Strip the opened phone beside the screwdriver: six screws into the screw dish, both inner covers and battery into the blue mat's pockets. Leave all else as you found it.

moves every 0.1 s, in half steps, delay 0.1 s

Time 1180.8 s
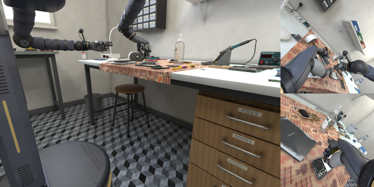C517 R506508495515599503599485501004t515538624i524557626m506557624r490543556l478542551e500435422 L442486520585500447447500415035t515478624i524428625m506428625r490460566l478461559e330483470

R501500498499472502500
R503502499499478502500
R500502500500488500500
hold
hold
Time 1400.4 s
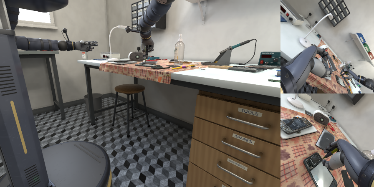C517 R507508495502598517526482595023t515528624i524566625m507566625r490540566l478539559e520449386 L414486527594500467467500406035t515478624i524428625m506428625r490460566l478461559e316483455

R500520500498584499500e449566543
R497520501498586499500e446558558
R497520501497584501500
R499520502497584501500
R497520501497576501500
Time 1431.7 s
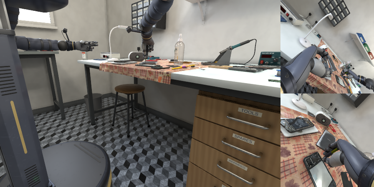C517 R507508494501598518510482598003t515538624i524556625m506557624r490542556l478542551e521447386 L414486527594500467467500406035t515478624i524428625m506428625r490460566l478461559e316483455

R502520497499458502500
R505520496497462501500t503519493e509468523
R504520498497464501500e500496514
R504520498497462501500e492520512
R504520498497460501500
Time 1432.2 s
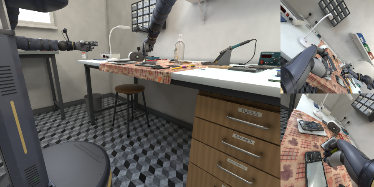C517 R508508494494598517474482595003t516538624i524556625m506557624r490542556l478542551e525436390 L414486527594500467467500406035t515478624i524428625m506428625r490460566l478461559e316483455

R501520498497458501500
R501518498499460502500
R501520498499464502500
R500520500497468501500
R500518500497474501500
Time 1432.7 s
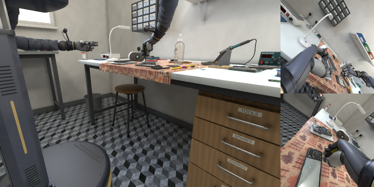C517 R508508495488598514443482580003t516538624i524557625m506557624r490542556l478542551e522443395 L414486527594500467467500406035t515478624i524428625m506428625r490460566l478461559e316483455

R498518499497478501500
R498518499497482501500
R499518497497486501500
R499518497500492500500
hold
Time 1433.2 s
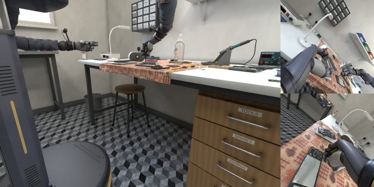C517 R508508495486598511430482569003t516538624i524556625m506557624r490542556l478542551e520444401 L414486527594500467467500406035t515478624i524428625m506428625r490460566l478461559e316483456

hold
R498518499t501517493
Rt501508497i499496499m500496499
Rt500499500i500501500m500501500
Rt500499500i500502500m500502500
Rt500498500i500503500m500503500
Rt500497500i500504500m500504500
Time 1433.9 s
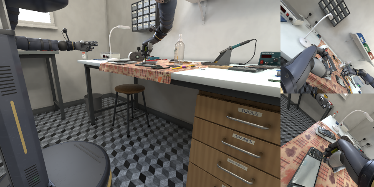C517 R508508495486598512430482569008t516535624i524558625m506558625r490542556l478542551e520444401 L414486527594500467467500406035t515478624i524428625m506428625r490460566l478461559e316483455

Rt500493500i500507500m500507500r500499502l500499502
Rt500493500r500499504l500499503
Rr500497505l501498506
Rm500501501r500499506l500499504
Rr500500504l500500503
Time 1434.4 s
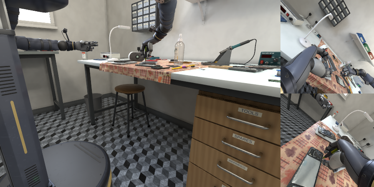C517 R508508495486598512430482569022t516528624i524565625m506565625r490540561l479540555e520444401 L414486528594500467467500406035t515478624i524428625m506428625r490460566l478461559e316483455

R500520496497512501500r500501503l500500502
R500520496496530500500t499500500r500500502e510494470
R500520493496544500500r500500502e515488462
R499520494498550499500l500500501e516482460
R499520494498550499500r500500501e517468473
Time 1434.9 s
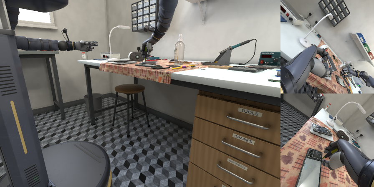C517 R508508495490598514449483584023t515528624i524565625m506565626r490540565l478540558e522442396 L414486527594500467467500406035t515478624i524428625m506428625r490460566l478461559e316483455

R497520493497548501500l500499501e516460486
R497520493497542501500e512468493
R497520493499534502500l501499501e505488496
R497520493499532502500e498514489
R496520495497532501500e489544481
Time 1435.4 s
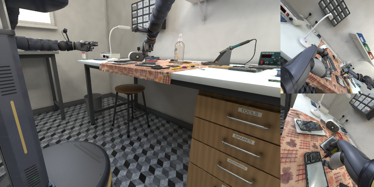C517 R507508495496598518485482597023t515528624i524565625m506565626r490540566l479539560e526433391 L414486528594500467467500406035t515478624i524428625m506428625r490460566l478461559e316483455

R496520495497540501500e479570474
R499520497497554501500e467586477
R501520498497564501500e457590489
R499520497497574501500e454584508
R499520497497582501500e451574528
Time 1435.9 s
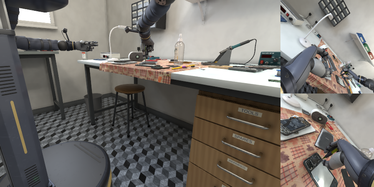C517 R507508495503598518531482593023t515528624i524565625m506565626r490540566l479539560e520450386 L414486527594500467467500406035t515478624i524428625m506428625r490460566l478461559e316483455

R500520500498584499500e447566549
R499520502498584499500e443556563
R497520501497584501500e438548574
R497520501497582501500e435538579
R498520499497570501500
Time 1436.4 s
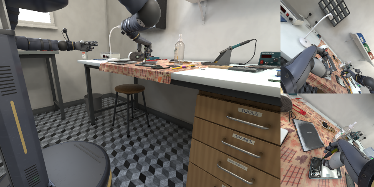C517 R507508495515598511588482544023t515528624i524565625m506565626r490540566l479539560e506466400 L414486527594500467467500406035t515478624i524428625m506428625r490460566l478461559e316483456

R498518499496554502500
R499518497494530501500
R502520497496510500500
hold
hold
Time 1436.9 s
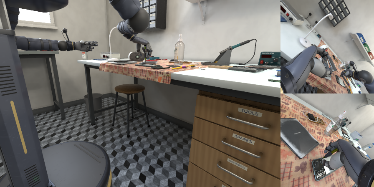C517 R507508495518598505597482514023t515528624i524565625m506565626r490540566l479539560e497469412 L414486528594500467467500406035t515478624i524428625m506428625r490460566l478461559e316483455

hold
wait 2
Rt500505500i499497501m500495500
hold
Rt500505500i500496500m500494500
Rt500505500i500494500m500494500
